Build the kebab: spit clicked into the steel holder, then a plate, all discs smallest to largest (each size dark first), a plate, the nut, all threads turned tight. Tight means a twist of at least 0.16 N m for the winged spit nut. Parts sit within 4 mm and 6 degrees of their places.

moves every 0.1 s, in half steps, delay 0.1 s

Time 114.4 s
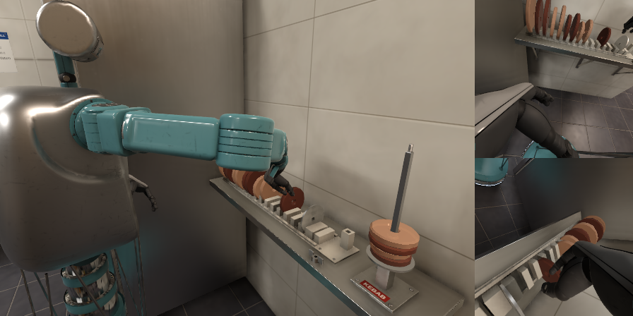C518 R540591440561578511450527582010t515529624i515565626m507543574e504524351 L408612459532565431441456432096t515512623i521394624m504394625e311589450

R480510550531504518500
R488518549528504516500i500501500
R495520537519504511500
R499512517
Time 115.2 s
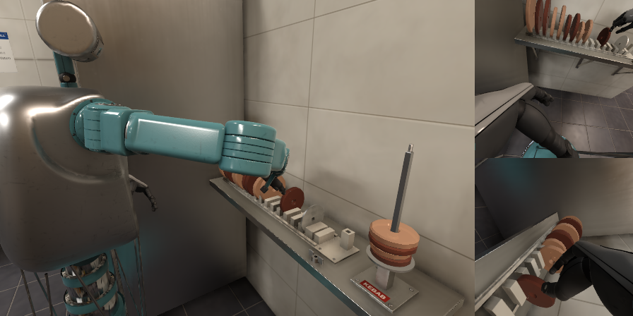C518 R536594452551581529451500587010t515529624i515565626m507543574e505528355 L408612459532565431441456432096t515512623i521394624m504394625e311589450

R527520518
R533524521
R530524517
R522522514
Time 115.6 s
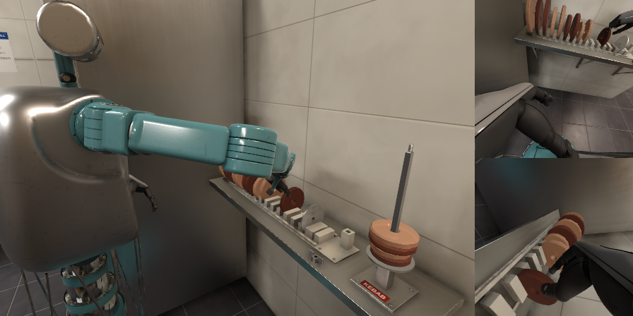C518 R542598456551581529451500587012t515527624i515566626m507543574e506531360 L408612459532565431441456432096t515512623i521394624m504394625e311589450

R514520508
R507512503
hold
hold
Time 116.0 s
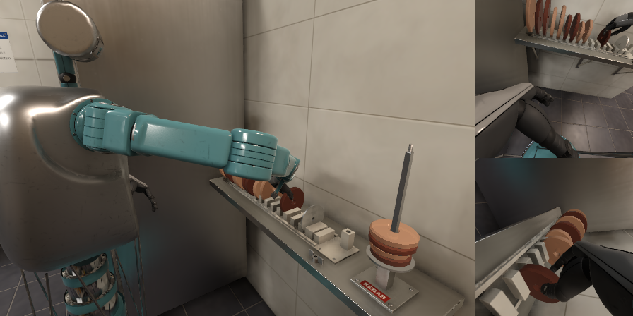C518 R544602457551581529451500587012t515527624i515566626m507543574e507534364 L408612459532565431441456432096t515512623i521394624m504394625e311589450

hold
Rt500506500i500494500
hold
Ri500493500
Rt500505500i501493500
Rt501511497i502487496m500500499
